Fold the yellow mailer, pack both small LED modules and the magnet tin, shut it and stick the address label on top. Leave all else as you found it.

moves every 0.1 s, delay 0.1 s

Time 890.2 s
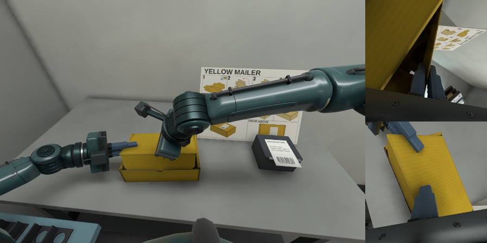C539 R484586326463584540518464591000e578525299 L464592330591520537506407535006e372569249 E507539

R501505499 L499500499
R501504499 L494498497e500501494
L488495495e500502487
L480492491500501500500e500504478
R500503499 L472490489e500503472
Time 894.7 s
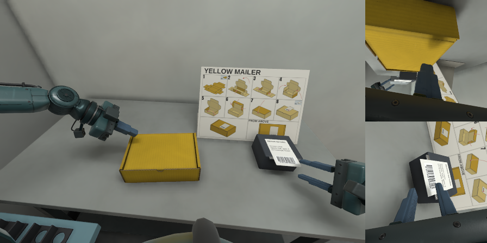C539 R590600314465554577506419559034e632545205 L461590342569570517492485598000e381520280 E507539

hold
R496500504
R489501510
R485502514
R485502515
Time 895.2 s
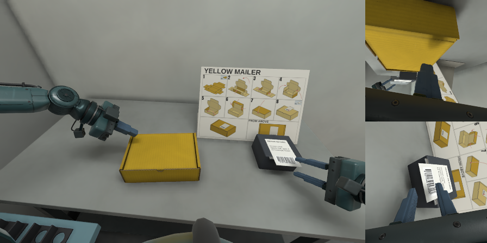C539 R587600317466553577506419559034e633545209 L461590342569570517492485598000e381520280 E507539

R489501511
hold
R499501500
R500500500500500500466
hold
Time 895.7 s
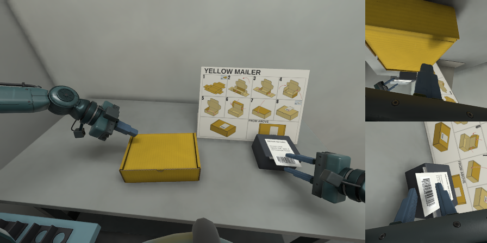C539 R584600321466553577506419558033e634545216 L461590342569570517492484598000e381520280 E507539

R500500500
hold
hold
hold
hold
